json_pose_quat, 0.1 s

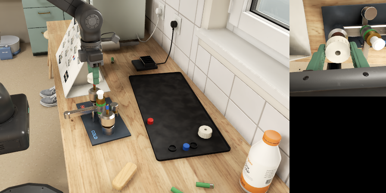R 428 -21 142, 0 0 -100, 12 -99 0, 46. Base. Camera 299 -918 670, 29 78 -56, 95 -32 4
{"arm": {"position": [0.428, -0.021, 0.142], "rotation": [0.001, -0.998, -0.062, -0.002], "gripper": 0.046}, "base": [0.000, 0.000, 0.000]}

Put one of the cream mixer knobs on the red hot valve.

{"arm": {"position": [0.428, -0.021, 0.130], "gripper": 0.036}}
